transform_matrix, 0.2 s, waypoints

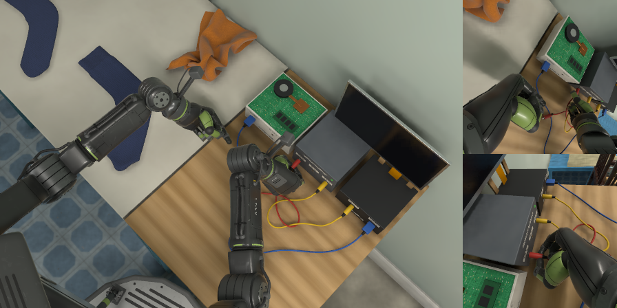R 618 -197 24, 65 4 -76, -34 -88 -34, 0, tips 16 36 105, 19 54 109, 6 45 63, -10 43 55, -22 42 50. L 577 -27 88, -25 -90 -36, -63 -14 77, 0, tips 21 -44 80, 17 -48 125, 6 -44 74, -10 -40 66, -22 -39 59. Base. Camera 144 -269 1294, 32 17 -93, 48 -88 0
right matrix: 0.679 -0.337 0.652 0.618 -0.479 -0.877 0.045 -0.197 0.557 -0.343 -0.757 0.024; gripper: 0.000; thumb: 0.016 0.036 0.105; index: 0.019 0.054 0.109; middle: 0.006 0.045 0.063; ring: -0.010 0.043 0.055; little: -0.022 0.042 0.050
left matrix: 0.737 -0.629 -0.248 0.577 -0.418 -0.137 -0.898 -0.027 0.531 0.766 -0.363 0.088; gripper: 0.000; thumb: 0.021 -0.044 0.080; index: 0.017 -0.048 0.125; middle: 0.006 -0.044 0.074; ring: -0.010 -0.040 0.066; little: -0.022 -0.039 0.059
base: 0.000 0.000 0.000

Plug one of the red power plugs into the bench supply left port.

right matrix: 0.676 -0.332 0.658 0.628 -0.477 -0.878 0.046 -0.199 0.562 -0.345 -0.751 0.029; thumb: 0.020 0.057 0.092; index: 0.025 0.029 0.088; ring: -0.011 0.044 0.055
left matrix: 0.732 -0.634 -0.249 0.578 -0.423 -0.137 -0.896 -0.027 0.534 0.761 -0.368 0.088; thumb: 0.021 -0.045 0.080; little: -0.022 -0.039 0.060
